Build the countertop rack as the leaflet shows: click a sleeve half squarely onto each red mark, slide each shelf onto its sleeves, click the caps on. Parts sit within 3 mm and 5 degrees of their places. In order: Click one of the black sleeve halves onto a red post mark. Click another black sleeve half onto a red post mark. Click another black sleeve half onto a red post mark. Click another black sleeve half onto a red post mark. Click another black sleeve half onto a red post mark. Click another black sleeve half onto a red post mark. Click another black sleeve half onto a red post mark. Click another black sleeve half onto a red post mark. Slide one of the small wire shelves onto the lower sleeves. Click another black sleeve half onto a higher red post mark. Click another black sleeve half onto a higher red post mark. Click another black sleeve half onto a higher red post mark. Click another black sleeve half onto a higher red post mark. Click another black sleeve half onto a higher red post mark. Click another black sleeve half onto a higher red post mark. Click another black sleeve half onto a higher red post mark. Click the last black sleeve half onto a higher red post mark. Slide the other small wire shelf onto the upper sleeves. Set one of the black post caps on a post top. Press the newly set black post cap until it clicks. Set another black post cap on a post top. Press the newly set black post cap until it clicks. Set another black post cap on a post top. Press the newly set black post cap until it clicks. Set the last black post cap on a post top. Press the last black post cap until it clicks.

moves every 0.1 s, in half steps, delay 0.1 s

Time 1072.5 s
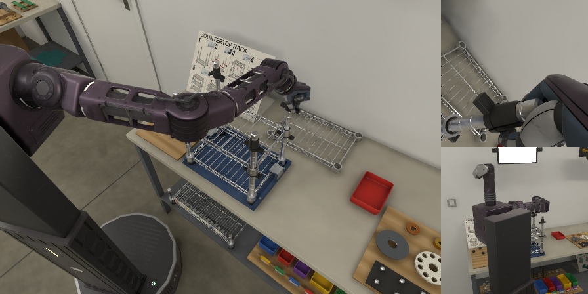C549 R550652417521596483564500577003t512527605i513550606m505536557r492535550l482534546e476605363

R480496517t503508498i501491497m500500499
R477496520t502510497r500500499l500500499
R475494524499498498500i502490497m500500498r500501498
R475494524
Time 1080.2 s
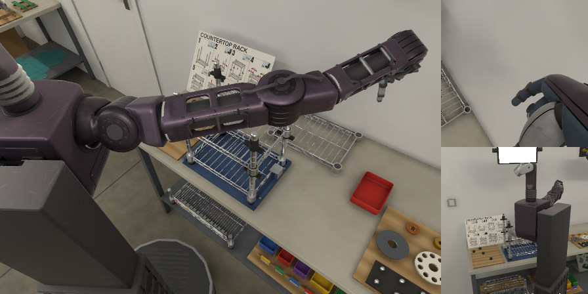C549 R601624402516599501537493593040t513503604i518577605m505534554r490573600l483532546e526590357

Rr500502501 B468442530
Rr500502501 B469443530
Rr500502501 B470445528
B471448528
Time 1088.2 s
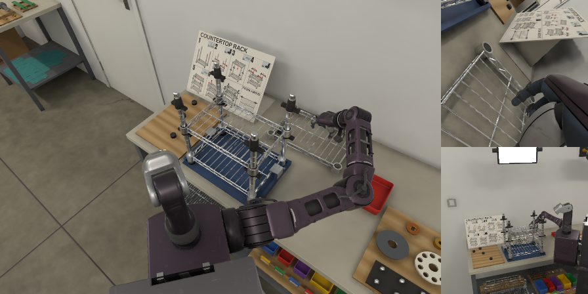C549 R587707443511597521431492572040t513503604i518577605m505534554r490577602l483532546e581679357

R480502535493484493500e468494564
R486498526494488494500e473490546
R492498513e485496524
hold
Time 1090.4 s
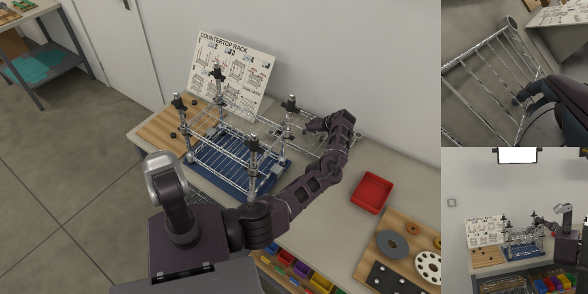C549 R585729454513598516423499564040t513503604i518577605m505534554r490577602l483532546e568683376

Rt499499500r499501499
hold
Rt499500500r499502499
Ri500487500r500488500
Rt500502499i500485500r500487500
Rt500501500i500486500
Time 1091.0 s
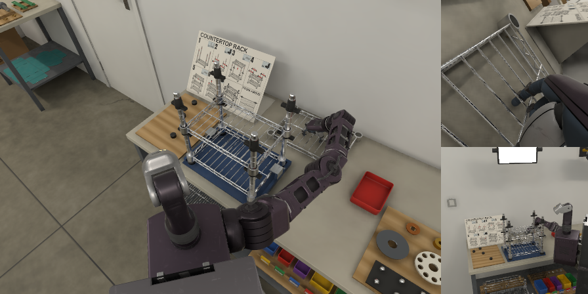C549 R585730454513598516423500564038t512504605i518575605m505534554r489574602l483532546e568683377

Rt500499500i500487499
Ri500488499r500496500
Ri500489499r500495500
Ri500495500
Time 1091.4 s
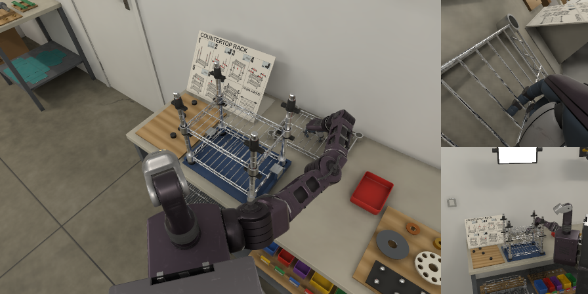C549 R585730455513598516423500564030t512504604i518558605m505534554r489563602l483532546e568683377

Ri501504501
Rt501501500i500512501
Rt502502500
Rt501501500i499510499
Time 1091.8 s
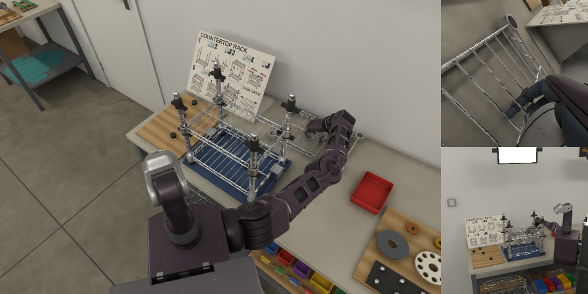C549 R585729454513598516423500564030t512503604i518558605m505534554r489559602l483532546e568683377

Ri499509499
Rt499499500i499505499
Rt498509500i500497500
Rt499523500i501501500
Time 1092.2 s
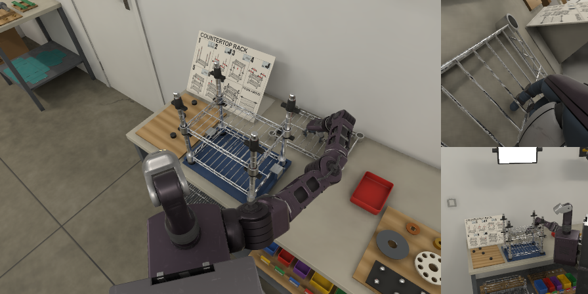C549 R585730454513598516423500564035t513503604i517569605m505534554r489559602l483532546e568683377

Rt499518501i501495501
Rt500508500i500495501r500498500
Rt500516499i500490500
R499500498t501527496i501489500
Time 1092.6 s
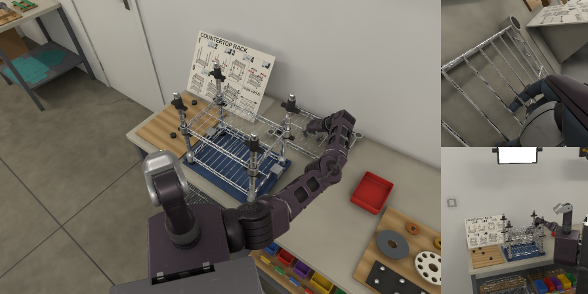C549 R585730454513598516423500563022t512515605i517566605m505534554r489563603l483532546e568683377

Rt500527495i501487499r500495499
Rt499526495i501486498r500493498
Rt498525495i501484497
Rt498524495r501491498
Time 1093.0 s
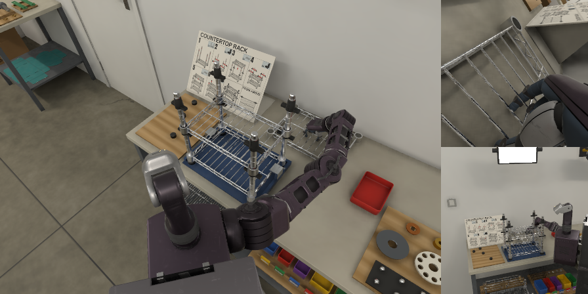C549 R585729454513598516423499564019t511518606i518567606m505534554r488565603l483532546e568683377

hold
hold
Rt506495499
Rt507496499
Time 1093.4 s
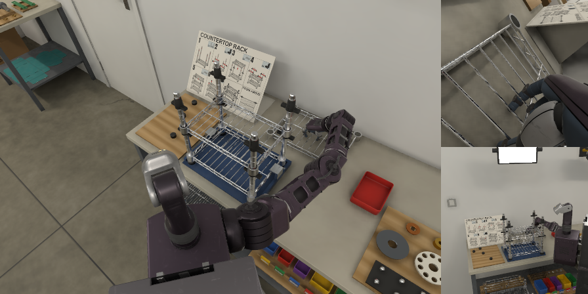C549 R585730455513598516423500564019t509518606i519565605m505534554r489565602l483532546e568683377

hold
Rt502504499i500495500r500498500
Rt498504499r500499500
Rt494506498i500497499r500498499
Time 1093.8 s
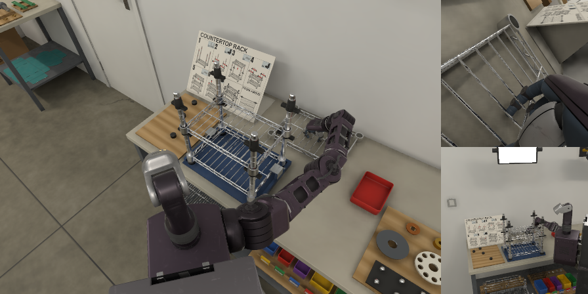C549 R585730455513598516423500564023t514510605i519557604m505534554r489559602l483532546e567683377

Rt492505498i500496499r500499500
hold
hold
Rt506506501
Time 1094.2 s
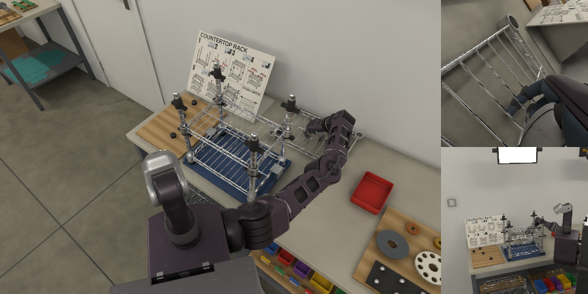C549 R585730455513598516423499564021t507511603i520556604m505534554r489559602l483532546e568683377

Rt508514502
Rt509514502
Rt504513500
Rt501512499r500496499
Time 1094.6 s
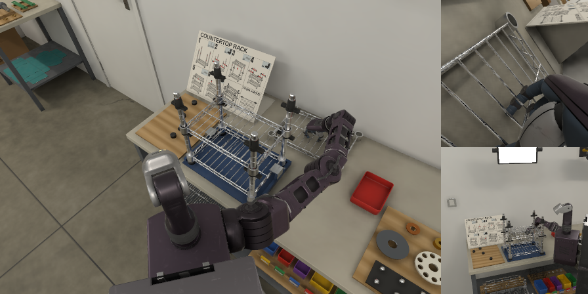C549 R585730454513598516423500564021t512512605i520558604m505534554r489561602l483532546e568683377

Rt498512499i499493499
Rt496512499
hold
hold
R499478498
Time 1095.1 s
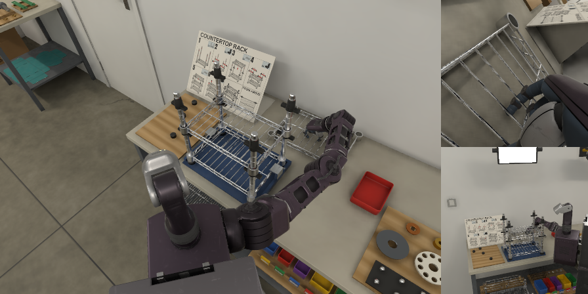C549 R585730454513598516423500564021t509512605i520558604m505534554r489561602l483532546e568683377

R499458498
R497444499
R495444496t503512500
R498462497t504511500
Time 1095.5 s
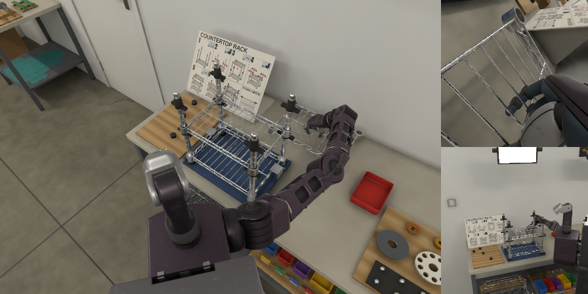C549 R585721455513598516423500564020t509513605i520558604m505534554r489561602l483532546e569680376

R498482497
Rt501511499
Rt497511499
Rt495511498
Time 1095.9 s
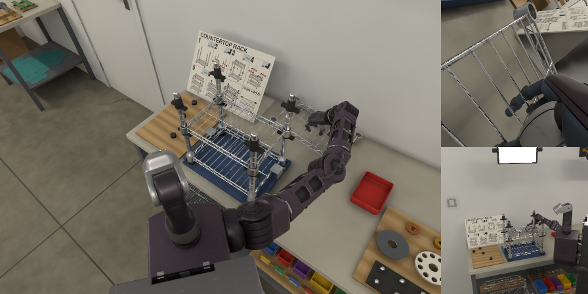C549 R585720455513598516423500564020t512513606i520557604m505534554r489560602l483532546e569680376

R498506497
R498526497
R498540497
R498544497
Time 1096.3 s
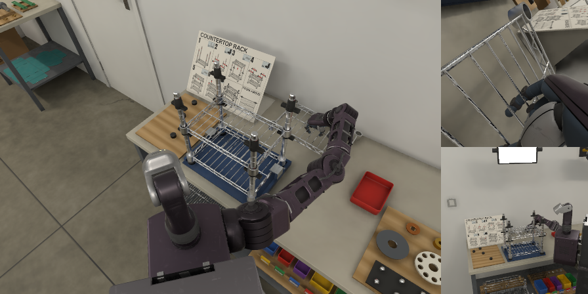C549 R585723454513598516423500564019t508513605i520557604m505534554r489560602l483532546e569681376

R498534497
R496516498
hold
R498496497
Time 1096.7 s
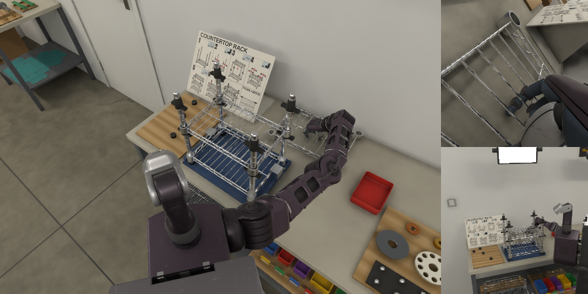C549 R585730455513598516423500564020t506513605i520557604m505534554r489560602l483532546e568684377

hold
Rt507492500i501506500r500507500
Rt512480499i501514501r500515501
Rt514477498i500516501r501516501
R498500497t507485498i499516500r501516499
Rt497500499i499511499r500507499
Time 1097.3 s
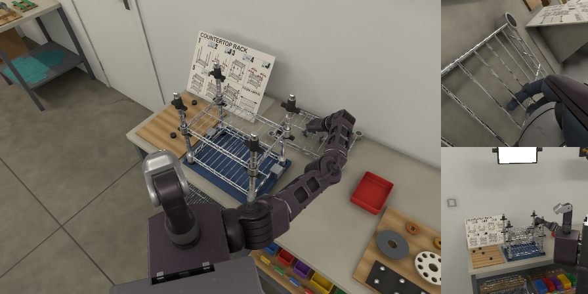C549 R585729454513598516423500564042t517497604i521569605m505534554r489573603l483532546e568683377

R498500497t490507499i499505499r499507498
Ri499505499r499507498
R497498499r499507498
Rt497500499
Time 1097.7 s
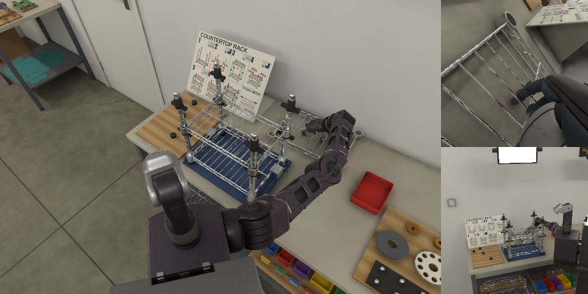C549 R585730454513598516423500564040t512503604i519578605m505534554r489577602l483532546e568684376

Rt498501499i500501500r500503499
Rt499501499i501499501r500501500
hold
Ri500498500r501496501
Rr501494502
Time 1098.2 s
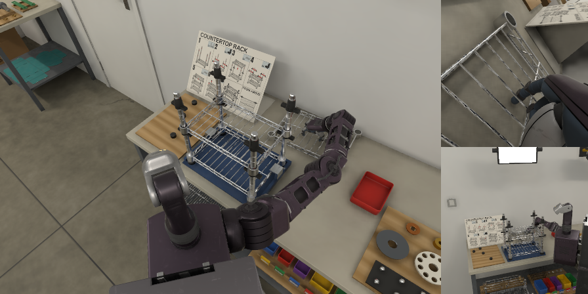C549 R585729455513598516423499564037t509507603i520579605m505534554r488579601l483532546e568684377

R499498498500496500500r501494502
R500500500499490498500r500499501
R500500500501488497500r500502499
R497498499
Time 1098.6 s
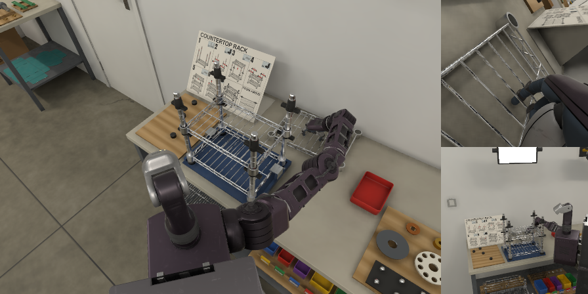C549 R585730455512598517420500560036t509507603i519578605m505534554r489574603l483532546e566682379

Rr500502499
hold
hold
Ri499486501r500487500
Rr499486500
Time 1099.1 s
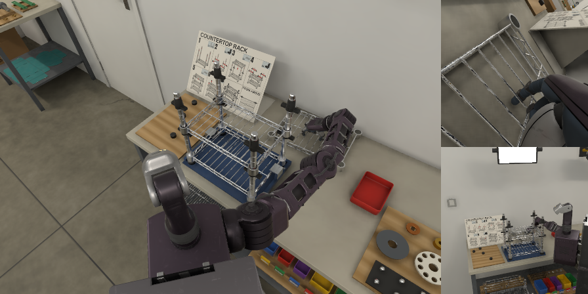C549 R585730455513598517419500559037t509507603i519578605m505534554r489576602l483532546e565681381

Ri499487500
Ri499486499
Ri499486498
Ri499487498
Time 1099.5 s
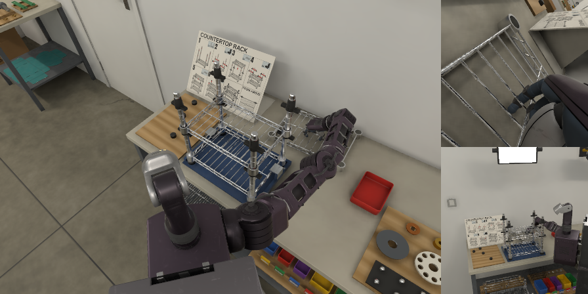C549 R585729455513598517419500559029t509507603i518562605m505534554r488563602l483532546e565681381

Ri500494498
Ri500503500
Ri501512501
Ri501515502
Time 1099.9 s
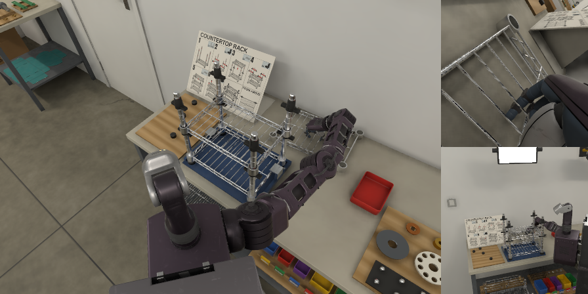C549 R585730455513598517419500559025t509506603i517553604m505534554r488562602l483532546e565681381

Ri501510501
Ri500503501
Ri500497500
Rt500513501i499501500
Rt501522501i500495499
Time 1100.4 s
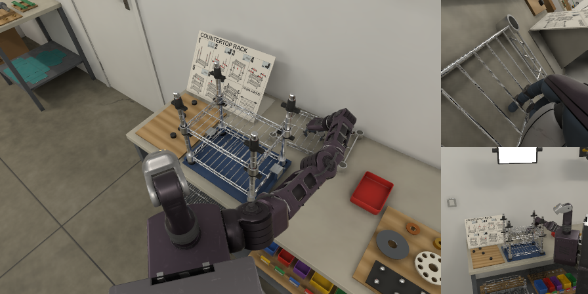C549 R585729455513598517419500559030t509506603i518565606m505534554r488562602l483532546e565681380

Rt502525500i500493500
Rt503526497i500491499r500498500
Rt504528494i500489499
Rt504531492i499487498
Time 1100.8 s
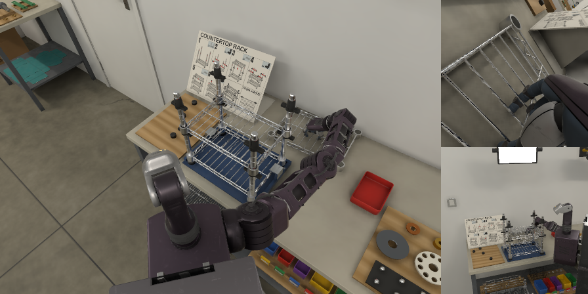C549 R586729455513598517419500559019t509518605i518565605m505534554r488566603l483532546e565681380

Rt504531492i500487499
Ri500487499
Ri500487499r501493499
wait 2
R497468499
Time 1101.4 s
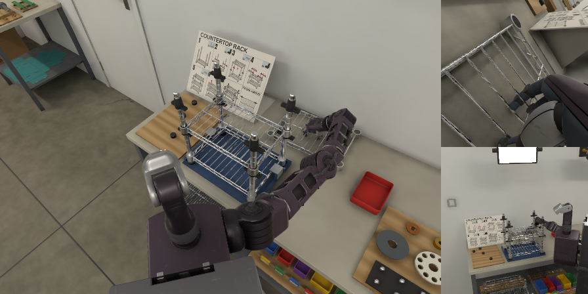C549 R585729455513598517419500559017t510522605i518568605m505534554r488568603l483532546e565681381

R497438499
R499418498
R498422494e516464495
R497448495
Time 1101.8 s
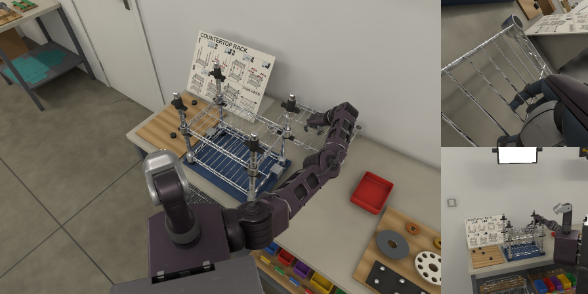C549 R585721455513598517419500559016t511523605i518570605m505534554r489568603l483532546e567678379

hold
hold
hold
R498494497
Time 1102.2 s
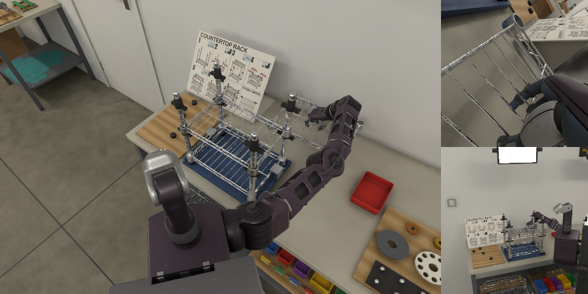C549 R585715455513598517419500559016t511523605i518570605m505534554r489568603l483532546e568675378

R491486497
R477472494501502497500e522496479
R459460488500502496500e532496460
R446452483500504496500e535490458
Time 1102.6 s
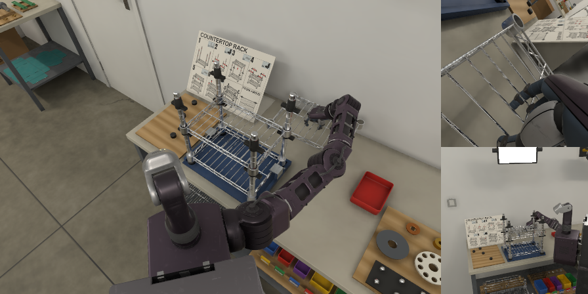C549 R583712455514598517420501560016t511523605i518570605m505534554r489568603l483532546e572675374

R445452481
R454458480501502497500
R469472485499502498500
R486484493
